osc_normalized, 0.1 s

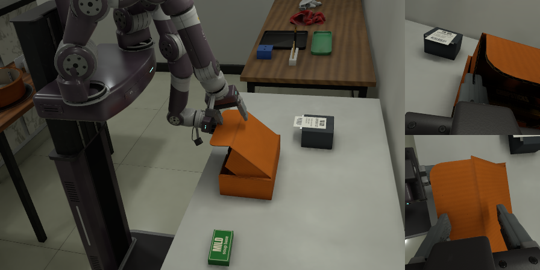R 425 33 1008, 23 35 -91, 97 0 25, 75. L 421 128 915, 98 4 -18, 5 -100 6, 2. Base. Camera 661 -1075 1666, -25 81 -53, 97 25 -8

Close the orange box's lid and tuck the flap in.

[0.006, -0.002, -0.045, 0.000, 0.000, 0.000, -0.61, 0.000, 0.000, 0.000, 0.000, 0.000, 0.000, 0.99, 0.000, 0.000, 0.000]
